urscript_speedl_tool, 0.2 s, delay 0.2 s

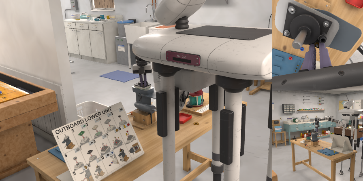R 2 579 1755, 0 100 -1, 99 0 -17, 10. Base. Camera 858, -2 33 94, 100 7 0

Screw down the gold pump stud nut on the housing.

speedl(in_tool([0.000, 0.000, 0.000, 0.01, 0.02, 0.02]), a=5)
rq_move(255)
set_base([0.000, 0.000, 0.00])
